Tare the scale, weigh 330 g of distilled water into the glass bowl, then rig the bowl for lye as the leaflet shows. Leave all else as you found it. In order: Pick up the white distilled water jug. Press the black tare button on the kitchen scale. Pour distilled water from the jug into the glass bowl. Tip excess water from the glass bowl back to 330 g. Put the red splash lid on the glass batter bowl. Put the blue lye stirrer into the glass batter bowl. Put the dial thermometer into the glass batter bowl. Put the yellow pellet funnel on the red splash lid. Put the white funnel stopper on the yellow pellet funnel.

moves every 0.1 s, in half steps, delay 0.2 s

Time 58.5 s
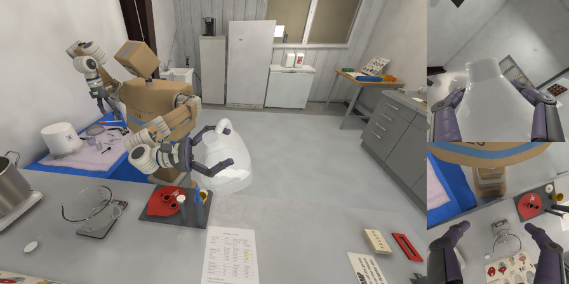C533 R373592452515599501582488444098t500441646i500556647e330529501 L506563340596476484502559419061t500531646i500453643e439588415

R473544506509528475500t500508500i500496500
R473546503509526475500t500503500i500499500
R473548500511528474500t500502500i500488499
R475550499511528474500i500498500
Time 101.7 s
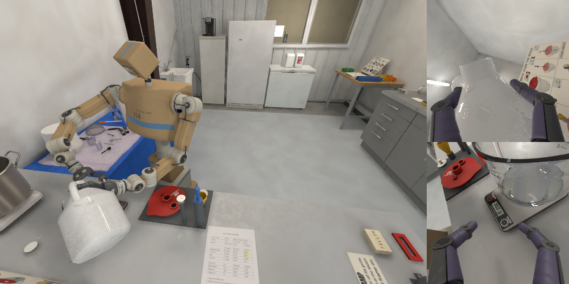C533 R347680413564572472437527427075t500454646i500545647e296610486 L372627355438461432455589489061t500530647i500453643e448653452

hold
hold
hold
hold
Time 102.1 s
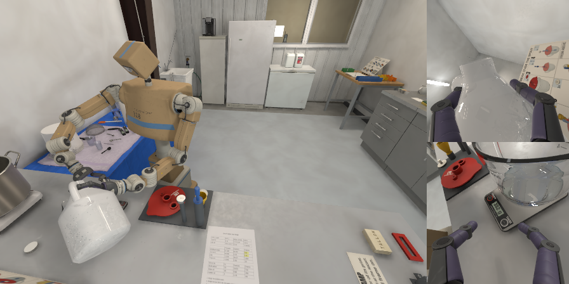C533 R347680413564572472437527427075t500454646i500545647e296610486 L372627355438461432456589489060t500530647i500453643e448653452

Lt500502499
Lt500504499
Lt500504499
Lt500501499
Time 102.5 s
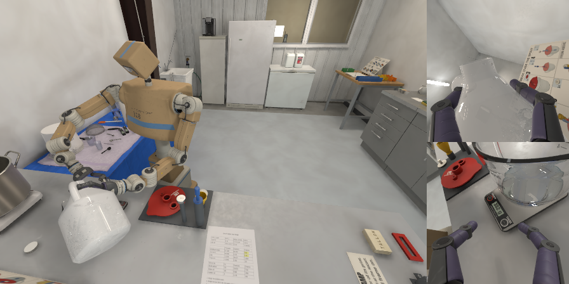C533 R347680413564572472437527427075t500454646i500545647e296610486 L372627355439461432456589489061t500531646i500454643e448654452

Lt500495499
Lt500490499
hold
hold
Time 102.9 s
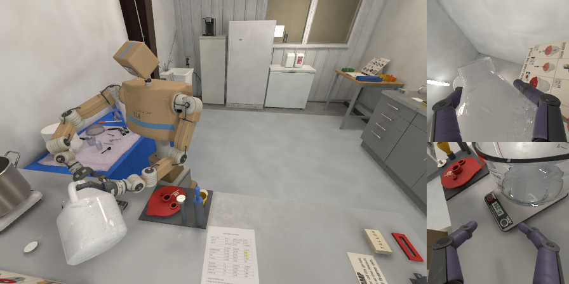C533 R347680413564572472437527427075t500454646i500545647e296610486 L372627355438461432456589489064t500536645i500456644e448653452

Lt500498501
Lt500498502
Lt500496502
Lt500493500
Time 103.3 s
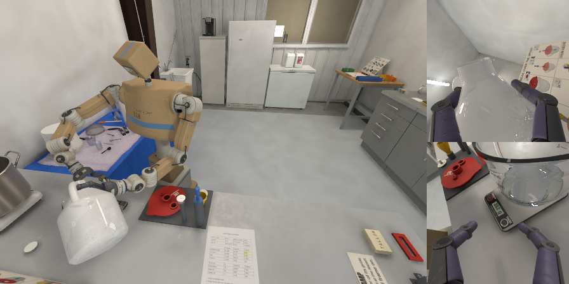C533 R347680413564572472437527427075t500454646i500545647e296610486 L372627356438461432456589489062t500533646i500454643e448653452

Lt500491499
Lt500490497
hold
Lt500500498
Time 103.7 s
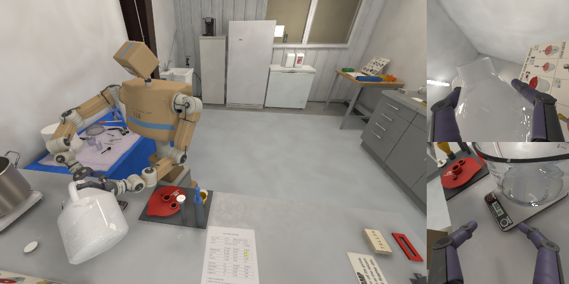C533 R347680413564572472437527427075t500454646i500545647e296610486 L372627356438461432456589489063t500533647i500453643e448653452

Lt500501498
hold
Lt500496499
Lt500492500
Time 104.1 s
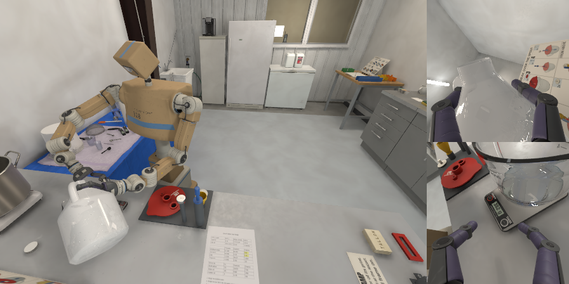C533 R347680413564572472437527427075t500454646i500545647e296610486 L372627356438461432456589489063t500534646i500455643e448653452

Lt500489501
hold
hold
hold
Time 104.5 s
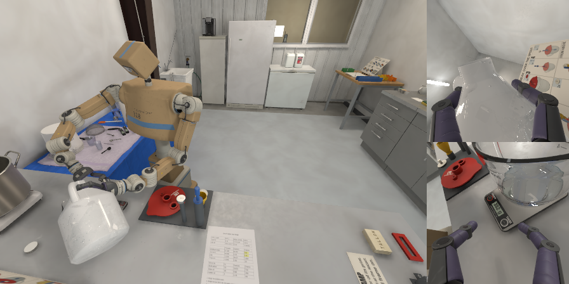C533 R347680413564572472437527427075t500454646i500545647e296610486 L372627356438461432456589489062t500533646i500454643e448653452

hold
hold
hold
hold
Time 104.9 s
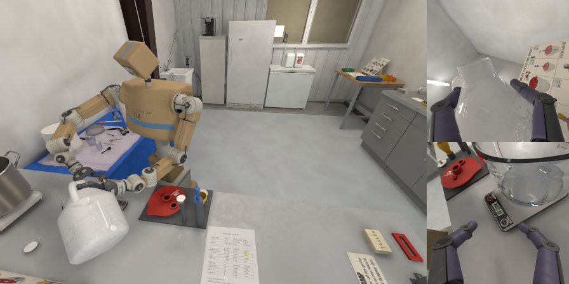C533 R347680413564572472437527427075t500454646i500545647e296610486 L372627356438461432456589489062t500531647i500453643e448653452

hold
L508490500499498496500
L516486499501500501500
L528482495505500506500
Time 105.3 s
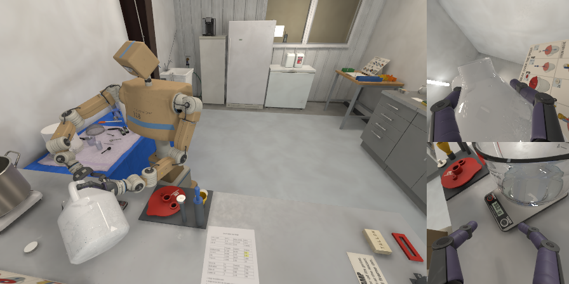C533 R347680413564572472437527427075t500454646i500545647e296610486 L372627356438461432456589489061t500530647i500453643e448653452

L541478492510500510500
L547478489512500513500
L548476490514502515500e493502510
L550478492514500515500e491502511
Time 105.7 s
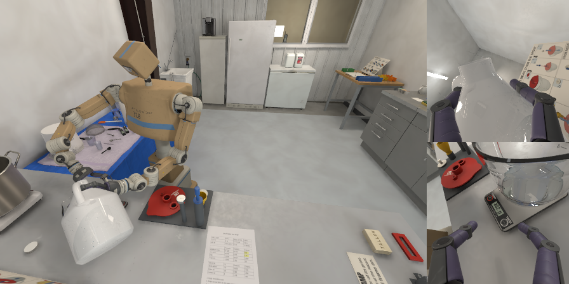C533 R347680413564572472437527427075t500454646i500545647e296610486 L377625354442461429448585496061t500530647i500453643e448654454

L547478492512500516500e498502504
L549484488512500516500e507502499
L550490486514502517500e510502499
L551498488514502517500e513502499
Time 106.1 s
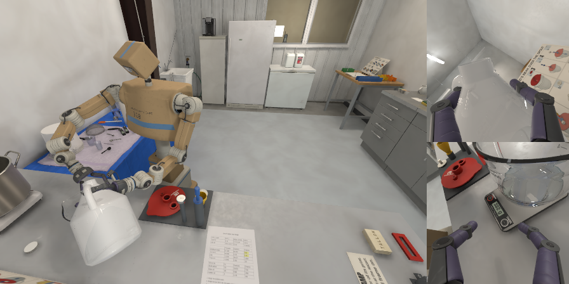C533 R347680413564572472437527427075t500454646i500545647e296611486 L387622351447462424436576507061t500530647i500453643e447656457

L554506488514502515500t500503499e516504499
L556514486514500515500t500504498e517504498
L556520486514500515500t500505497e518504499
L554522488512500516500t500502498e517504498
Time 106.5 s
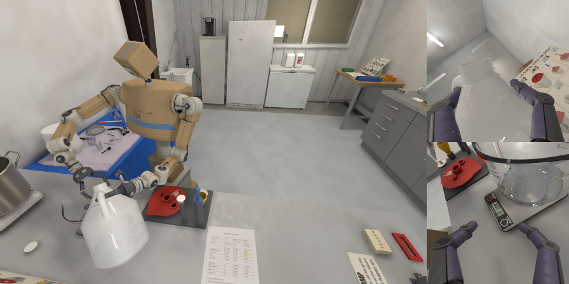C533 R347680413564572472437527427075t500454646i500545647e296611486 L398623348452464420424563517061t500531647i500453643e448657458

L554520488512502516500t500499499e519502496
L541512489509500513500t500494501e514500495
L527506494507500507500e510500493
L513498499e506500495
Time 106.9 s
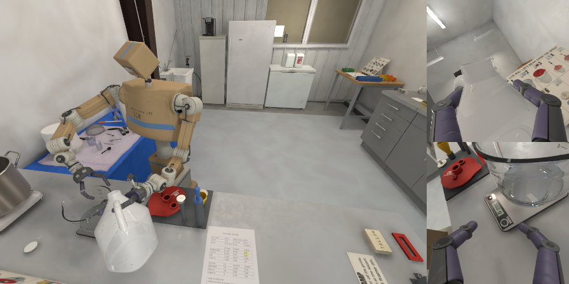C533 R347680413564572472437527427075t500454646i500545647e296611486 L410629345456468416416549525063t500535644i500455644e451658459

L504494502499500499500t500499501e504498493
L500490503499500499500e502498493
Li500492500e502498493
hold
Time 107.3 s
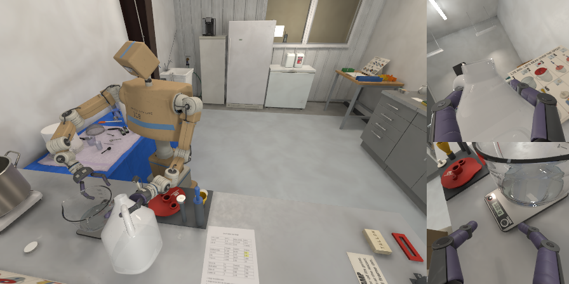C533 R347680413564572472437527427075t500454646i500545647e296611486 L414631343458469415414543527060t500531646i500455644e452658459

R500494503 L500490503i500491500
R498480504500498506500 L501478501
R497460503500496511500 L504458502
R494430503499490520500 L510428502
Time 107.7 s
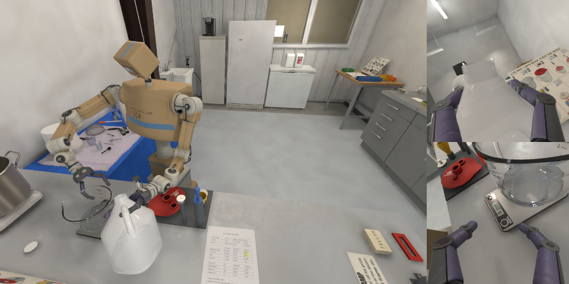C533 R347680413564572472437527427075t500454646i500545647e296611486 L414631343458469415413542527060t500531646i500454644e452658460

R493406501499486525500e509414472 L517406501497498497500
R490392501500484530500 L525396501499490496500
R487388504500482533500 L534398498499482496500
R481386506500482535500 L541402497497474494500e470482479
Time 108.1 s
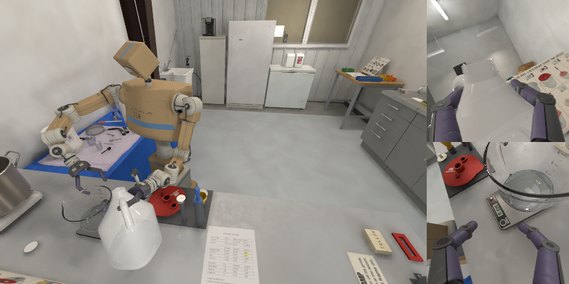C533 R346668413556579475439519423075t500454646i500545647e295600484 L416620343459469414413542527060t500531646i500454644e451657457

R477392510499484534500 L545414499497468494500e478482479
R468390513499486534500 L545420499497464494500e478482477
R461396517497488532500e538402503 L545430499497464494500e480480472
R451402521498494527500e529402519 L545434499497464494500e477476469
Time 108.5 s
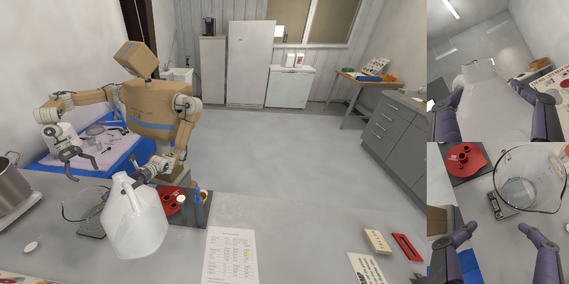C533 R341646413538590480445505416075t500454646i500545647e300579480 L424602342473470408410543512060t500531646i500454644e446654454

R440408526496500520500e513414532 L547436497497462494500e480472464
R430418530498510507500e496436539 L551442499500462494500e476468462
R427424530499520496500e483454543 L555446501500464494500e483466458
R435430527499526484500 L565450502500464494500e495468456
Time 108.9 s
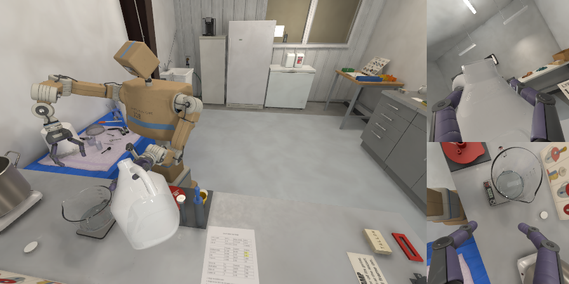C533 R331626416521595479449493414075t500454646i500545647e304560485 L435589340497469405410543489060t500531646i500454644e442650449

R450442522501524480500 L575456501500464494500e499470457
R467456514501520483500e492488518 L585464500499462496500e497468462
R481472509500514489500e500488511 L589468502499462496500e497470465
R494486508 L586474505502464496500e501470466
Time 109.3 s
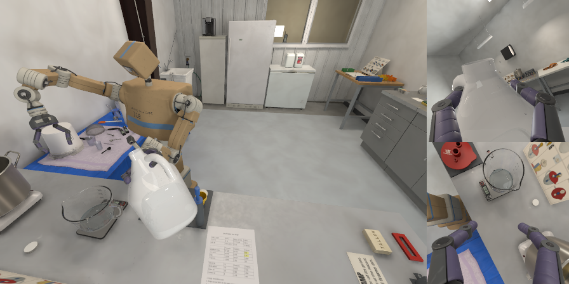C533 R318612421526593475436497423075t500454646i500545647e299553494 L449581340520470407416544468060t500531646i500454644e439644442

L583476507503464500500e503468465
L576474506503464500500
L572472507503464497500
L566472509503464494500
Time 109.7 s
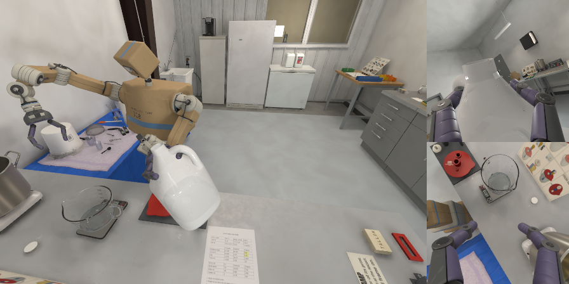C533 R316609422529592473431500427075t500454646i500545647e298551497 L468576340544470415427543447060t500530646i500453644e439639436

L562478511502464496500
L556474511503464497500
L552472512503464497500
L549470514503464497500e493448469
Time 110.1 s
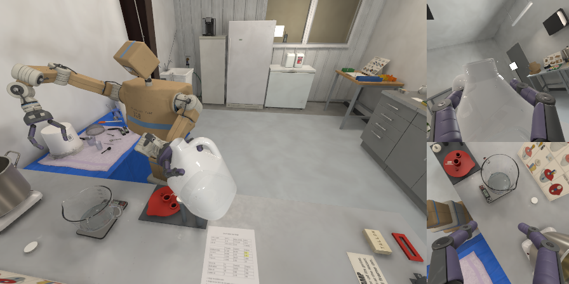C533 R316609422528592473432500427075t500454646i500545647e298551497 L483573342564471429443543430061t500530646i500453644e440632430

L545474513503464497500
L539474513503464497500
L538472517504464499500
L533472518504464499500
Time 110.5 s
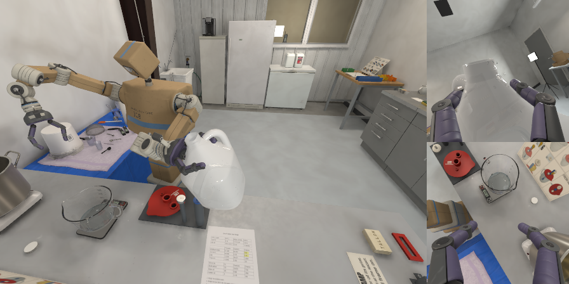C533 R316609422528592473432500427075t500454646i500545647e298551497 L494569344580471448462543418061t500530646i500453644e439623424

L529472519504464499500
L522472521504464499500
L516472520504468499500
L509474519504474499500
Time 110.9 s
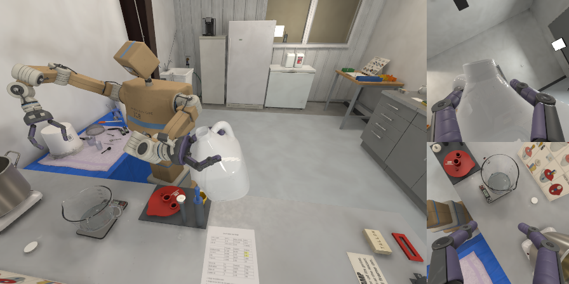C533 R316609422528592473432500427075t500454646i500545647e298551497 L501565347591471470485543411061t500530646i500453644e439610418

L504478516503482500500
L501488513
L501490510
L501492507507500499500
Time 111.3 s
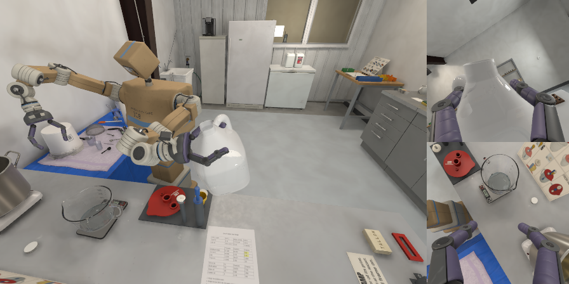C533 R316609421528592473432500427075t500454646i500545647e298551497 L504562350595471488501543410061t500530646i500453644e440594414

hold
L501496507503500500500
L501492507
hold
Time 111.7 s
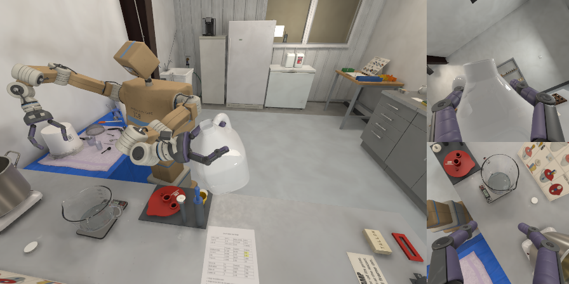C533 R316609422528592474432500427075t500454646i500545647e298551497 L504561350595471488502544410061t500530646i500453644e440593414

hold
L500492508504500499500
hold
R497500506 L501492510507500499500
